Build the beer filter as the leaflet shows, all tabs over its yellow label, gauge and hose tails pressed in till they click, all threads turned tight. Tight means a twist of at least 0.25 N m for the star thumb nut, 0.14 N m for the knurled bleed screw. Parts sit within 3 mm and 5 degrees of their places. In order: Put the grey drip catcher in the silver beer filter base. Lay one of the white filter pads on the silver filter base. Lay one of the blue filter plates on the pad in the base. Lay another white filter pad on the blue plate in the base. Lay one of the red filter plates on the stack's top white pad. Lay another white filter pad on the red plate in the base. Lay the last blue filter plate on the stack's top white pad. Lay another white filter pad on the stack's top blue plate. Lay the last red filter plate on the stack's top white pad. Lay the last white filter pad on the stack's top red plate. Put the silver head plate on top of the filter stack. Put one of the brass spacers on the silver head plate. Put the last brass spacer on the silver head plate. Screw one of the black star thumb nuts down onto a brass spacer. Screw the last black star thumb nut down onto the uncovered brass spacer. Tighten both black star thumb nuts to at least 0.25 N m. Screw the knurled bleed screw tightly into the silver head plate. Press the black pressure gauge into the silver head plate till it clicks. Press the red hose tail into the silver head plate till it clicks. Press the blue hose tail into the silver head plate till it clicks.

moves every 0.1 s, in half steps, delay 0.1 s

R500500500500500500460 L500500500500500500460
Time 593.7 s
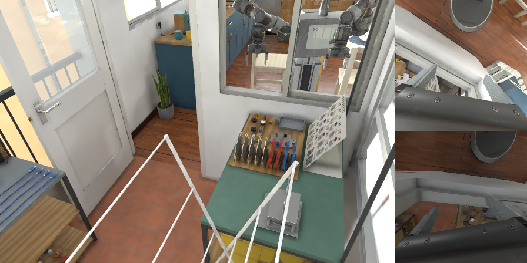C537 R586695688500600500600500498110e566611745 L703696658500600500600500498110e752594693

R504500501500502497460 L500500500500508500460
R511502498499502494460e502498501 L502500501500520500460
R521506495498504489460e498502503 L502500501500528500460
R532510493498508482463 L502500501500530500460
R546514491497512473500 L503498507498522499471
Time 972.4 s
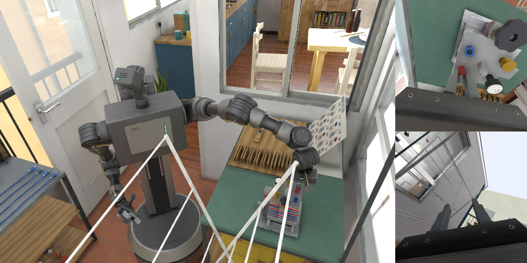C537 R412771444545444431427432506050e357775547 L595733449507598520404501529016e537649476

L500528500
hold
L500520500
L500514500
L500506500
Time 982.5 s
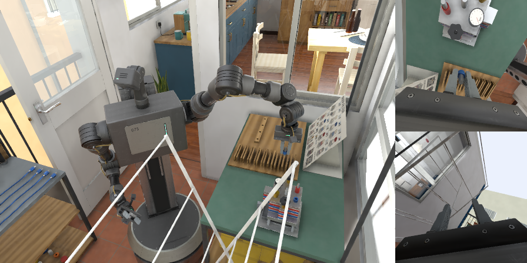C537 R413771444546444431427432506050e357775547 L588714483500600501404500529016e526625491

L506480394
L505486396
L504500400
L505520406
L505542416
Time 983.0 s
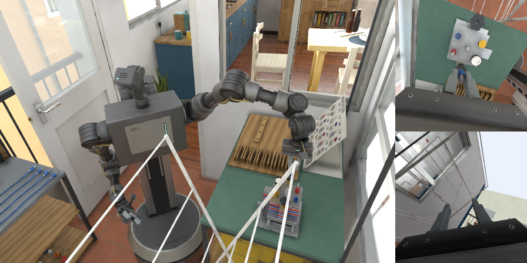C537 R413771444546444431427432506050e357775547 L589711454500600501404500529016e531629489

L506560426498500499500e528566461
L504566439e522570459
L502560455e519564467
L501544474e512546479
L500524490
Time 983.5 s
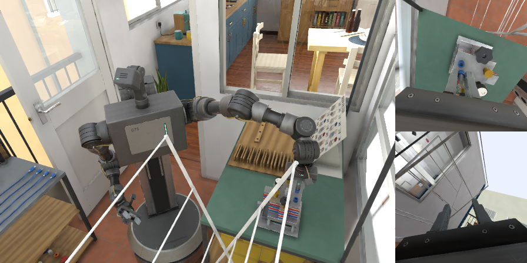C537 R413771444546445430427432506050e357775547 L590726438500600501404500529016e538646480

L500510497
hold
L500502500
hold
hold
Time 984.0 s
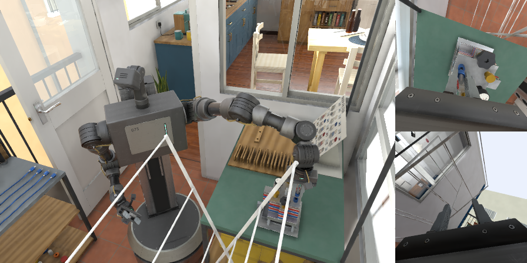C537 R413771444546444431427432506050e357775547 L590728437500600500404500529016e539649479

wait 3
L500502500
L498504499
L498506499
L498506499
L500508500
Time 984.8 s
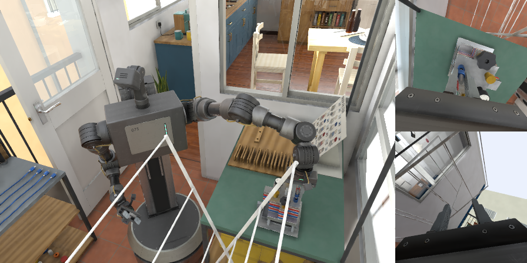C537 R413771444546444430427432506050e357775547 L590729437500600500404500529016e539649478

L500510500
L500512500
L500512500
hold
hold
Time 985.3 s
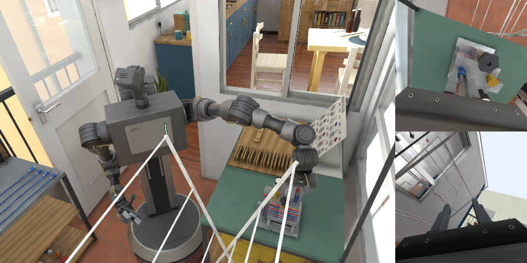C537 R413771444546444430427432506050e357775547 L590732436500600500404500529016e539651477

hold
L500504500
L500510500
L500516500
L500520500
L500524500e499522487
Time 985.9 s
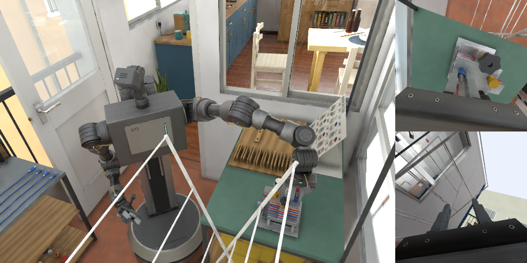C537 R413771444546444431427432506050e357775547 L590733436500600500404500529016e539652477

L500528500
L500530500
L500526500
L500522500
L500518500
L500508500
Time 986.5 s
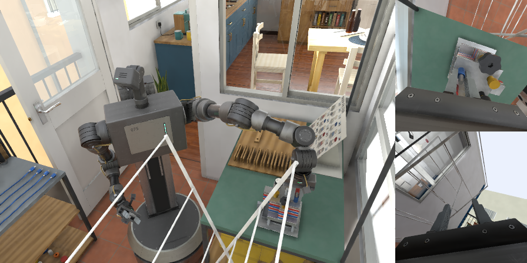C537 R412771444546444431427432506050e357775547 L590734437501600499404501529017e539653476

L500498500
L500492500
L500488500
hold
hold
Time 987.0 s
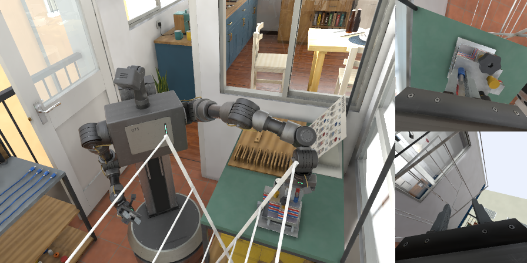C537 R413771444546445430427432506050e357775547 L590734437500600500404500529016e539653476

hold
hold
hold
L500488500500500500516
hold
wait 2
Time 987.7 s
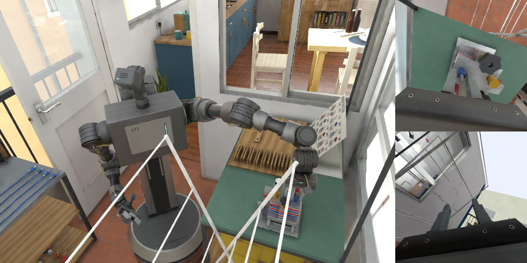C537 R413771444546444431427432506050e357775547 L590732436500600500404500529032e539652477

hold
L500494500
L500484500
L496464502
L493448503500500500538
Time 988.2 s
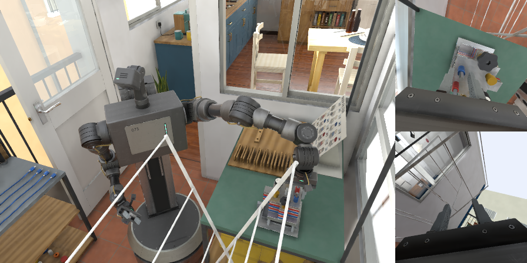C537 R413771444546444431427432506050e357775547 L590728437500600500404500529032e539650478

L484432506
L474420509
L466420513
L464426516
L472446512
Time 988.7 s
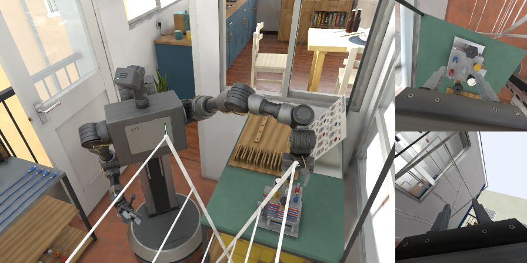C537 R413771444546444431427432506050e357775547 L583708439500600500404500529070e533637483

L483468507500500500500
L493488503
hold
hold
hold
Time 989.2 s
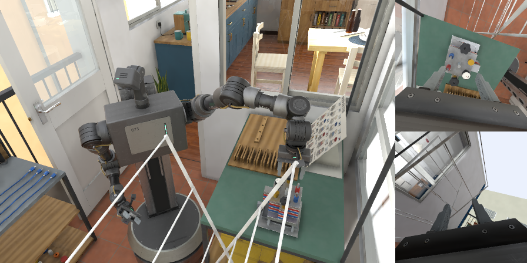C537 R413771444546444431427432506050e357775547 L581704440500600500404500529070e531634484

hold
hold
hold
hold
hold
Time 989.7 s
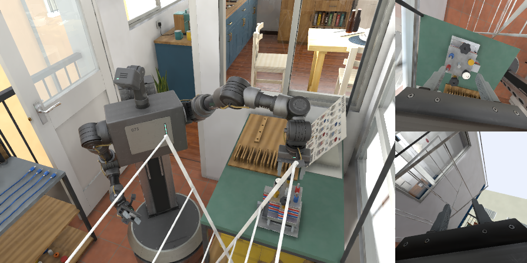C537 R413771444546444430427432506050e357775547 L581704440500600500404500529070e531634484

hold
hold
hold
hold
hold
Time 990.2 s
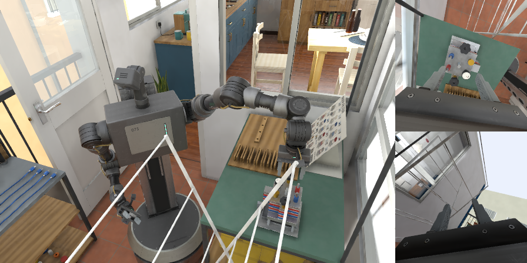C537 R413771444546444430427432506050e357775547 L581704440500600500404500529070e531634484

done
